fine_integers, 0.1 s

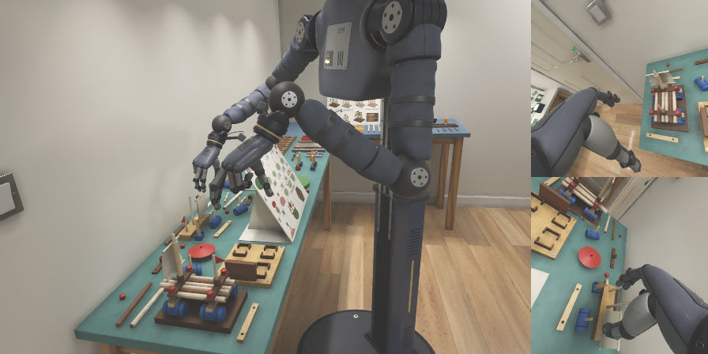R 456 -324 180, 6 -8 -99, 77 64 -1, 69, tips 15 5 125, 24 88 126, 6 90 125, -10 40 66, -21 39 59. L 466 204 328, 0 0 -100, -100 0 0, 96, tips 15 12 123, 24 -105 124, 6 -106 125, -10 -40 66, -22 -39 60. Base. Camera 637 893 620, -29 -90 -33, -94 33 -7
45634,-32367,17978,12934,27643,-765,6887,1525,511,12452,2357,8775,12551,599,9021,12535,-1015,3996,6564,-2116,3890,5934,46617,20434,32828,22212,-22214,5,9600,1504,1227,12299,2369,-10539,12434,595,-10614,12531,-1001,-3987,6617,-2156,-3904,5970,0,0,0

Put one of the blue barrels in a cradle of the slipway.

45080,-33749,12968,10125,28467,-753,6942,1525,411,12452,2357,8975,12551,600,8965,12533,-1020,4081,6637,-2065,3887,5814,46604,20412,32828,22206,-22221,-1,9600,1502,1195,12310,2374,-10542,12433,550,-10616,12531,-1012,-3999,6675,-2114,-3929,5974,-4,0,4
